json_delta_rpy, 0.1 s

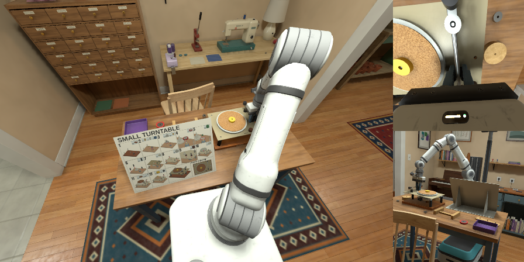R 510 -290 922, 0 -2 -100, 5 -100 2, 18. Base. Head -11 51. Camera -1 136 1546, 61 -11 -78, -18 -98 0

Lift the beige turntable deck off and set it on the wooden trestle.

{"arm": {"position": {"x": 0.1, "y": -0.3, "z": 6.5}, "grip": 0.08}}
